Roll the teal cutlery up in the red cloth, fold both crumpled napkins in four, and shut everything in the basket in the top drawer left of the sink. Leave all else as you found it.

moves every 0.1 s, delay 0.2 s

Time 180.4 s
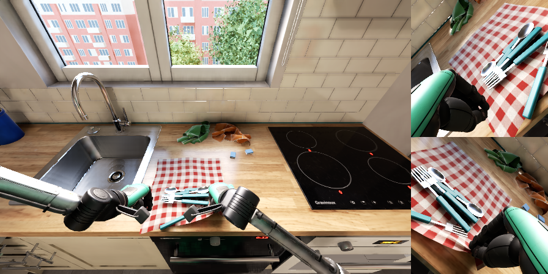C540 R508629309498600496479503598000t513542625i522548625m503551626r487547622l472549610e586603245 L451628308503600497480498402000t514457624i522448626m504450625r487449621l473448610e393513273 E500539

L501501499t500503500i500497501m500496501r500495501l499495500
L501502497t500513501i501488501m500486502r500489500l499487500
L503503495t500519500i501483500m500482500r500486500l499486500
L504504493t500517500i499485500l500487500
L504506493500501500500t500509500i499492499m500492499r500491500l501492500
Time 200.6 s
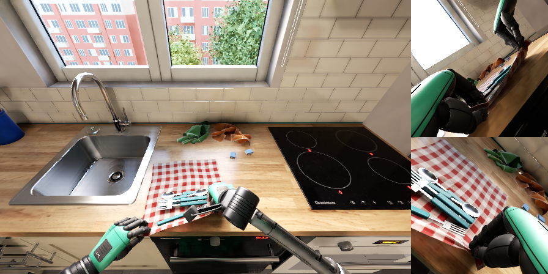C540 R508629308498600496479503598000t513542625i522548625m503551626r487547622l472549610e586603245 L452638294543571556457571444000t516456622i521442625m504443625r488447622l473444610e376561218 E500539

Lr500502499
Lt501493497
hold
hold
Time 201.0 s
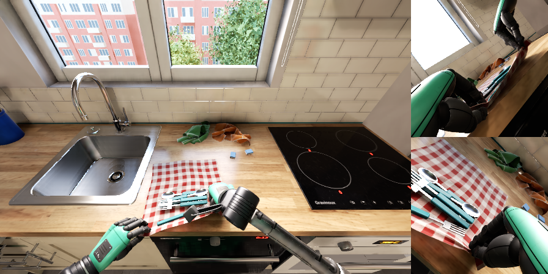C540 R508629308498600496479503598000t513542625i522548625m503551626r487547622l472549610e586603245 L452639294543571556457571444000t516455622i521442625m504444624r488449621l473445610e376561218 E500539

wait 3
L500498501499499500500
R500499500 L500495502499499501500
R500498500 L499491503497498502500
R500497500 L499488504496498503500
L500486506495497504500e494481508
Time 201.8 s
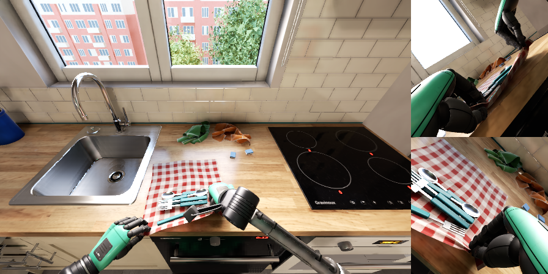C540 R508629309498600496479503598000t513542625i522548625m503551626r487547622l472549610e586603245 L452638295542571556457570443000t516455622i521442625m504444624r488449621l473445610e376560218 E500539

R500498500 L500485507494496504500
R501497501 L500486508494496504500
R501497502 L501488509493496505500
R501497503 L501491510493495505500
